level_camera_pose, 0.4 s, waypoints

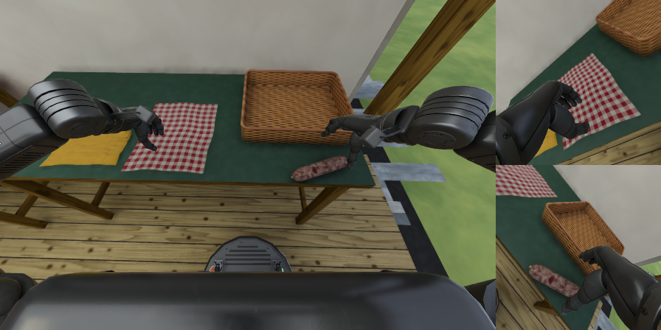R 252 371 284, 0 100 0, -32 0 95, 96, tips 15 -12 123, 21 106 124, 4 106 125, -13 107 122, -28 104 102. L -272 377 322, 0 100 0, 0 0 -100, 43, tips 15 -18 125, 21 -76 125, 4 -76 125, -12 -77 122, -27 -79 109. Base. Head 0 54. Camera 1332, 0 85 52, 100 0 0
R563593321500600500468500595096t500500500i500500500m500500500r500500500l500500500 L432594330500600500500500400043t500500500i500500500m500500500r500500500l500500500 B500500500 E500500

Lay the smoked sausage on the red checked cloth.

R563606323500600500468500595082t500511501i500489501m500489500r500489500l500491505 Lt500500499i500499500m500500501
